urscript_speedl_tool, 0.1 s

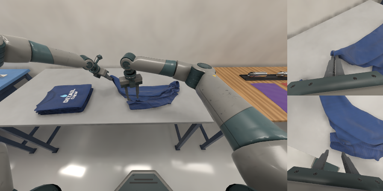R -74 481 460, 0 100 0, 95 0 31, 55. L -284 479 675, 24 82 52, 91 0 -42, 4. Base. Head 0 45. Camera 1409, 0 71 70, 100 0 0

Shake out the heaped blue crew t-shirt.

speedl(in_tool([0.003, -0.006, 0.050, 0.00, -0.01, 0.04]), a=5) # right
rq_move(146) # right
speedl(in_tool([0.000, 0.000, 0.000, 0.00, 0.00, 0.00]), a=5) # left
rq_move(255) # left
set_base([0.000, 0.000, 0.00])
set_head([0.00, 0.00])
